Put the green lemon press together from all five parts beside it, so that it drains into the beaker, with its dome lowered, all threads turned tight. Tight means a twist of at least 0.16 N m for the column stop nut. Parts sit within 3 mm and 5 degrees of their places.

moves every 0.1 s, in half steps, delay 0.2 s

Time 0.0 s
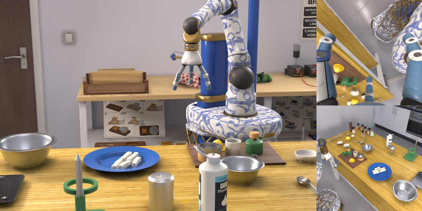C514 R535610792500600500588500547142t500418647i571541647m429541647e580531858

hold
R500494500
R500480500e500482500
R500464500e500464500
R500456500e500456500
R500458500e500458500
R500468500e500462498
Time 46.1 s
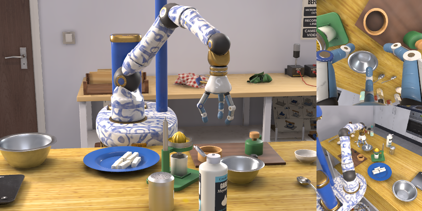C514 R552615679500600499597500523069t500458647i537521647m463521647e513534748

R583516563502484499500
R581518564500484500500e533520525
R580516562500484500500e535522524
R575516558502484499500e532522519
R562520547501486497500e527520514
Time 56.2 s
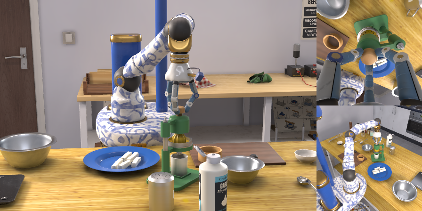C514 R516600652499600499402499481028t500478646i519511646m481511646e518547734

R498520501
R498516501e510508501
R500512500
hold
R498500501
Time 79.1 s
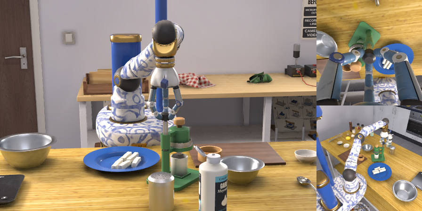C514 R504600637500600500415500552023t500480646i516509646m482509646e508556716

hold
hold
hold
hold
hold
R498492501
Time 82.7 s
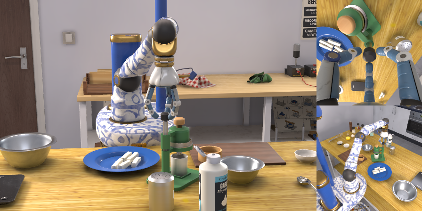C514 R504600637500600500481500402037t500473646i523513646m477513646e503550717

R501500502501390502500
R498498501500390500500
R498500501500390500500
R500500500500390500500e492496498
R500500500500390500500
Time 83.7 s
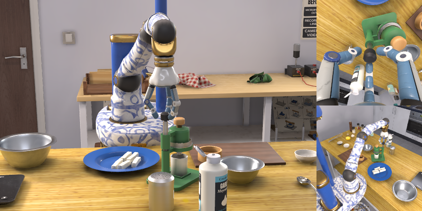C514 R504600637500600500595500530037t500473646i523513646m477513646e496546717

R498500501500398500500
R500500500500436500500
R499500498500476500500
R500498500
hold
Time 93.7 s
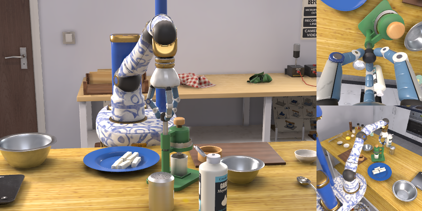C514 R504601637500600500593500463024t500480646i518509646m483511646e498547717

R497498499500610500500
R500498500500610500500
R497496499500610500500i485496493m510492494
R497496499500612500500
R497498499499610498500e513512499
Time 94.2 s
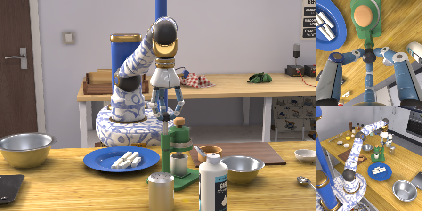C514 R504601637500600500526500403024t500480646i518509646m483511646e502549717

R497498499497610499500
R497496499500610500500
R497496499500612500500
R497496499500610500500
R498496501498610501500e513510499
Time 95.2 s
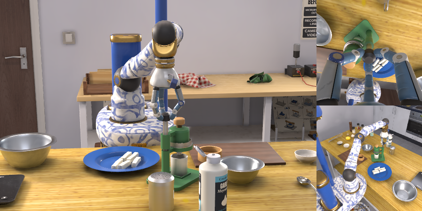C514 R505601637500600500403500524024t500480646i516510646m481510646e507554717

R497496499500602500500
R498496501500564500500
R498496501500524500500
hold
hold
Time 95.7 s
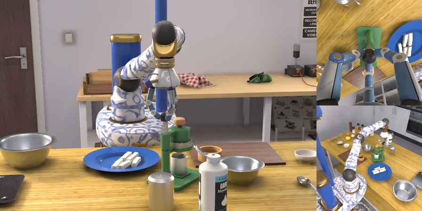C514 R504601637500600500457500590024t500480646i516510646m481510646e509557716

R498496501498498501500t500507497i491495496m510495496
Rt500502499i497498499m504498499
R498496501500496500500t500499500i501500500m499500500
R499496498500488500500t500499500i501501500m499501500
R500498500500452500500t500499500i501501500m499501500
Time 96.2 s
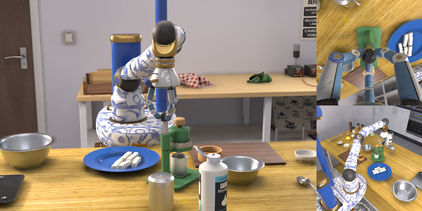C514 R504601637500600500458500591025t500480646i517510646m481510646e509557716

R500500500500414500500t500498499i502501499m499501499e498496501
R500500500500396500500t500497499i503502499m498501499
R500500500501390502500t500497500
R498500501501390502500i503502500m499501500
R498500501500392500500i503501501m500501501
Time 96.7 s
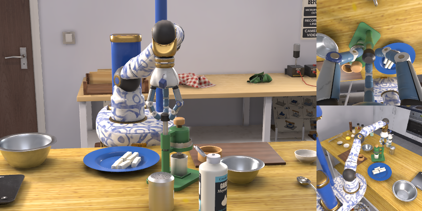C514 R504601637500600500412500547032t500476646i519512646m478512646e508556716

R500500500500390500500t500499500e493492504
R501498502500390500500
R501498502500390500500
R500500500500392500500
R499500498501392502500e490494499
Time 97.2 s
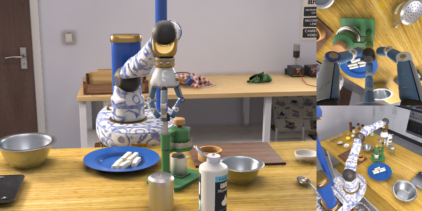C514 R504601637500600500410500457036t500474646i522513646m477513647e506553717

R500500500501390502500
R501500502500390500500
R498498501500390500500
R498498501500392500500e490494499
R500500500500392500500
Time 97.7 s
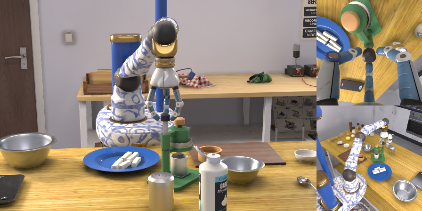C514 R504601637500600499499499400036t500474646i523513646m477513647e503549718

R501500502501392502500
R500500500501390502500
R500500500500390500500
R500498500500390500500e490494499
R500498500500392500500
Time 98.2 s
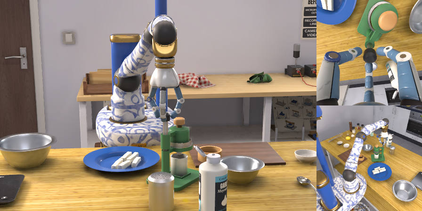C514 R504601637500600500585500448036t500474646i523513646m477513647e499548717

R502500499500392500500
R500500500500390500500
R501498502500398500500
R500498500500436500500
R500500500500476500500
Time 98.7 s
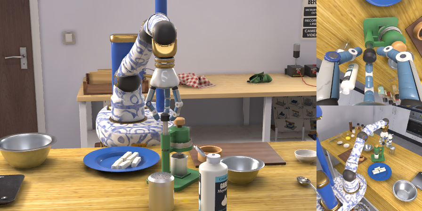C514 R504601637500600500589500545036t500474646i523513646m477513647e495546717

hold
hold
R500500500500502500500t500502500i498499500m503499500
R501500502t500504500i496498500m504498500e508502502
R501500502500502500500m504498500
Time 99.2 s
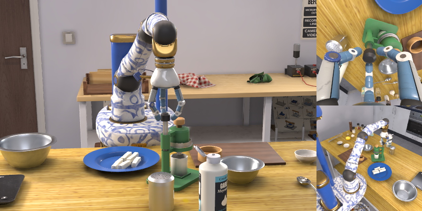C514 R504601637500600500579500561036t500474646i523513646m477513647e494545717

R500500500500504500500t500504500i496497500m504498500
Rt500504500i496497500m504498500
R498500501500510500500t500504500i496497500m504497500
R500498500500544500500t500501499i496498498m504497498
R500500500500582500500t500507496i490494494m511493494
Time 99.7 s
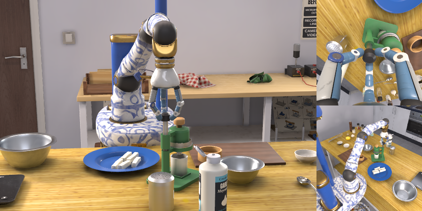C514 R504601637500600500581500559026t500479646i518511647m482511647e495546717

R498500501500600500500t500513493i483491490m517489489
R498498501500604500500t500515493i481490489m518488489
R498496501500604500500t500514494i482491490e516508500
R498496501500602500500
R498496501500602500500
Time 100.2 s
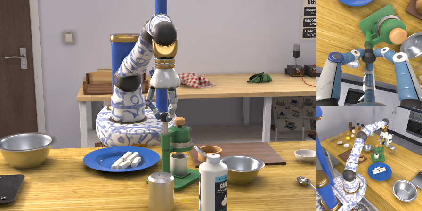C514 R505601637500600500599500484023t500480645i517510646m484510646e497546717

R498496501500604500500
R498496501500604500500
R498496501500602500500e515510498
R498496501500602500500
R498496501500604500500
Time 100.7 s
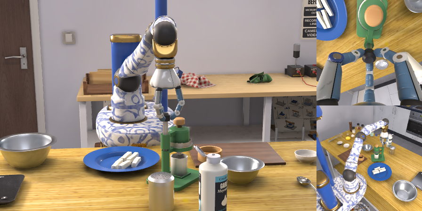C514 R505601637500600500551500414023t500480646i517510646m484510646e500548718

R498496501500604500500
R498496501500600500500m516487490
R498496501500580500500e511510498
R498496501500556500500
R498496501500546500500
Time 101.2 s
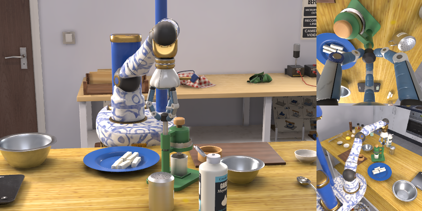C514 R504601637500600500452500412023t500480646i517509646m484510646e503551717

R498496501500546500500t500509496i488494495m511491494
R498496501498546501500
R498496501498546501500
R498496501499544498500m511491494
R498496501499544498500
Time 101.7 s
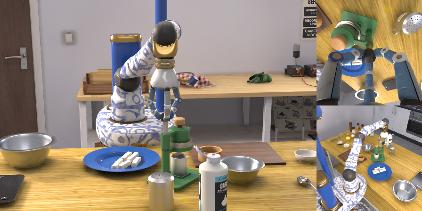C514 R504601637499600500419499442023t500479646i517509646m483510646e505552717

R499496503500546500500
R501496502500546500500
R500496500500544500500e507510496
R498496501500544500500
R498496501500546500500
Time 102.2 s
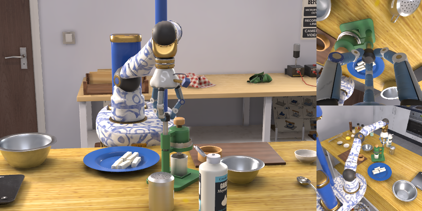C514 R504601637500600500403500477024t500479646i516509646m483509646e506553717

R498496501500546500500
R500496500500546500500t500512495i486495493m512489492
R500496500500544500500t500513494i483495492m513486491
R500496500499532498500t500515493i481494490m515484489
R500496500499522498500i481495490
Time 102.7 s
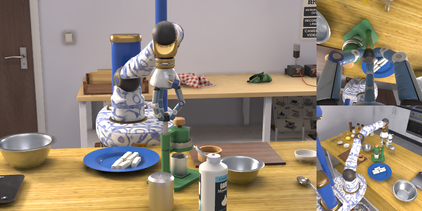C514 R504601637499600500402499519024t500479646i518507646m484512646e508554717

R500500500500496500500m514483489
Rm513482490
R500498500
hold
hold
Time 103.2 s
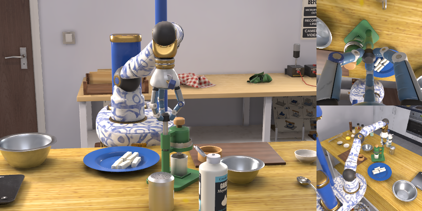C514 R504601637500600500404500529023t500480646i517508646m484511646e508555717

R500498500500508500500i481496491m513482490
R500498500500514500500
R500498500500516500500
R500498500500516500500
Ri481497491m512481490
hold
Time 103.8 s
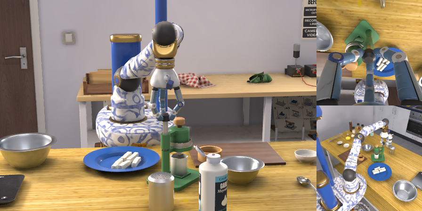C514 R504601637500600500407500537023t500480646i517508646m484511646e508555716

hold
Rt500507497i490498496m508492496
Rt500501500i500499500m501500500
R500498500500500500500t500499500i501500500m499500500
R500496500500498500500t500498500i501501500m498500500
R500478500500500500500t500498499i501501499m498500499
R499456503500504500500t500498499i502502499m498500499
R495438515t500492500i508506500m491503500
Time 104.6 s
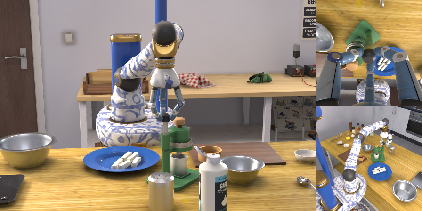C514 R504601637500600500408500538027t500478646i519508647m483513647e508555716

R493428527t500486501i512509501m486506501
R490422543t500482501i515510501m483508501
R489426548t500486500i513509500m486507500
R489436545e502470531
R490446538
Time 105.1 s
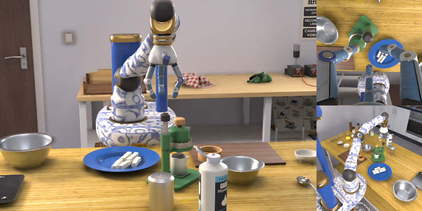C514 R503585642500600500408500540055t500464647i530517647m470518647e504548719

R493460527
R495474519
R498488508
R499496503
R500500500
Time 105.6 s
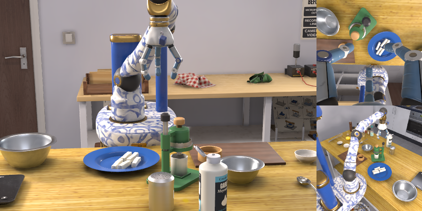C514 R501571652500600500408500540073t500456646i539522646m461522647e504542726

hold
hold
hold
hold
hold
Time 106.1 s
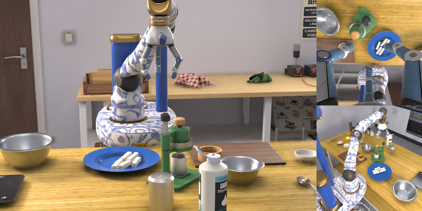C514 R501571652500600500408500540073t500456646i539522646m461522647e503542726

hold
hold
hold
hold
hold
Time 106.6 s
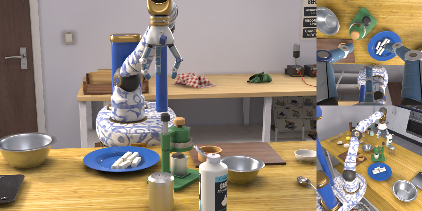C514 R501571652500600500408500540073t500456646i539522646m461522647e503542726

done
